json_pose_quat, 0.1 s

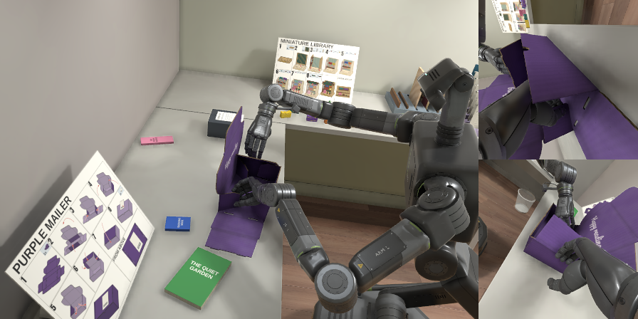R 600 -120 863, 3 8 -100, -1 100 8, 47, tips 15 17 125, 21 79 126, 4 79 126, -13 78 122, -28 80 110. L 608 112 808, 77 7 -64, -3 100 7, 0, tips 18 -41 123, 18 -56 126, 4 -49 124, -12 -47 120, -27 -49 108. Base. Camera 367 1104 1658, 20 -81 -56, -95 -30 9
{"right": {"position": [0.600, -0.120, 0.863], "rotation": [0.014, -0.006, 0.999, 0.042], "gripper": 0.047, "thumb": [0.015, 0.017, 0.125], "index": [0.021, 0.079, 0.126], "middle": [0.004, 0.079, 0.126], "ring": [-0.013, 0.078, 0.122], "little": [-0.028, 0.080, 0.110]}, "left": {"position": [0.608, 0.112, 0.808], "rotation": [0.425, 0.001, 0.905, 0.039], "gripper": 0.000, "thumb": [0.018, -0.041, 0.123], "index": [0.018, -0.056, 0.126], "middle": [0.004, -0.049, 0.124], "ring": [-0.012, -0.047, 0.120], "little": [-0.027, -0.049, 0.108]}, "base": [0.000, 0.000, 0.000]}

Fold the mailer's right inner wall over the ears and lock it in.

{"right": {"position": [0.598, -0.126, 0.866], "rotation": [0.003, -0.001, 0.999, 0.043], "gripper": 0.075, "thumb": [0.015, 0.010, 0.125], "index": [0.021, 0.098, 0.124], "middle": [0.002, 0.102, 0.126], "ring": [-0.013, 0.084, 0.122], "little": [-0.027, 0.085, 0.110]}, "left": {"position": [0.610, 0.111, 0.805], "rotation": [0.425, 0.003, 0.904, 0.037], "gripper": 0.001, "thumb": [0.015, -0.064, 0.112], "index": [0.020, -0.038, 0.118], "middle": [0.005, -0.045, 0.123]}}
